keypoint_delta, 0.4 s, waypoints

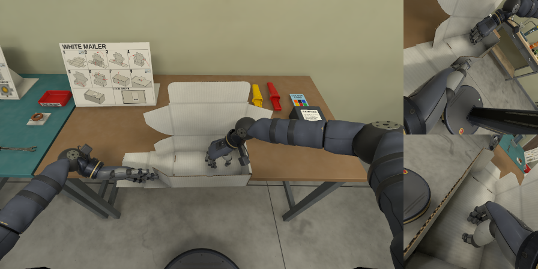R 74 661 367, 18 98 0, -98 18 2, 32, tips 16 23 125, 21 69 125, 4 71 125, -12 71 122, -28 73 109. L -218 598 220, 57 35 -74, -62 -40 -67, 27, tips 55 -104 75, 26 -140 101, 4 -152 104, -18 -145 97, -40 -122 87. Base. Head 0 52. Camera 1482, 0 79 62, 100 0 0

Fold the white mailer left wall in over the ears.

R500514501519494497489502498t500500500i500524501m500508503r500500500l500500500 L534500531498498498503501504i501497496m501496495r500500501l499498497 E501499
